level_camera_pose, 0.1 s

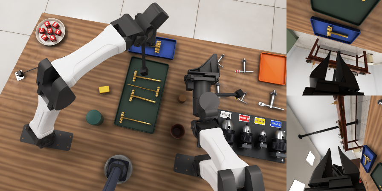R 235 765 292, 4 3 100, -4 100 -3, 24. L 13 820 385, 17 82 54, -98 8 19, 22. Camera 943, 0 98 21, 100 0 0
R559691323504503600496600497024 L503705346517582554402508519022

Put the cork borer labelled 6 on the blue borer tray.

R559691323504503600496600497023 L501703345518582554402508519021
